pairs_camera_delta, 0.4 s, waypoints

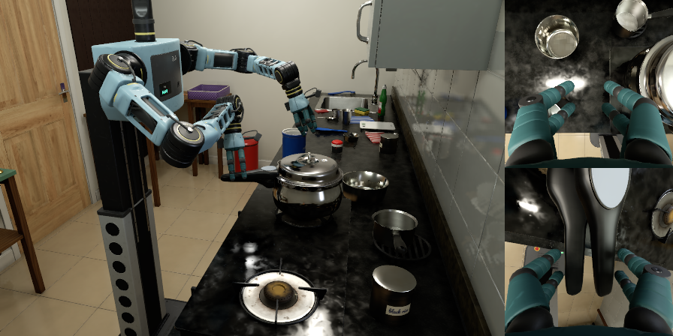R -45 21 1224, 13 99 4, 4 4 -100, 78, tips 19 -47 131, 19 48 131, -19 48 131, -19 -48 131. L 210 -145 1410, 40 88 25, -27 37 -89, 40, tips 19 28 131, 19 -28 131, -19 -29 131, -19 28 131. Base. Camera 735, -1 -92 -38

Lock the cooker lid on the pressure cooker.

R: position x=+0 y=+0 z=+0 rotation rx=-0.1 ry=+0.0 rz=-0.1 grip=-15 thumb thumb_x=+0 thumb_y=+8 thumb_z=+0 index index_x=+0 index_y=-8 index_z=+0 middle middle_x=+0 middle_y=-8 middle_z=+0 ring ring_x=+0 ring_y=+8 ring_z=+0 | L: position x=+0 y=+0 z=+0 rotation rx=-0.1 ry=-0.4 rz=-0.1 grip=-1 thumb thumb_x=+0 thumb_y=+0 thumb_z=+0 index index_x=+0 index_y=-1 index_z=+0 middle middle_x=+0 middle_y=+0 middle_z=+0 ring ring_x=+0 ring_y=+0 ring_z=-1 | base forward=+0 left=+0 turn_left=+0.0
